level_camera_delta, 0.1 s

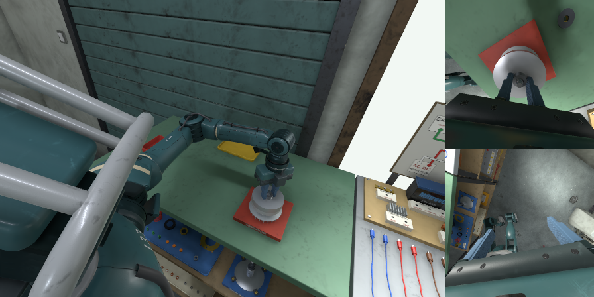R 207 311 -127, 0 100 0, 17 0 -98, 110. L 178 530 492, 0 100 0, 94 0 33, 27. Base. Camera 633, 3 58 81, 100 -4 0

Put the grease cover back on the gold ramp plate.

R500500500 L500503500500500500473 B500500500
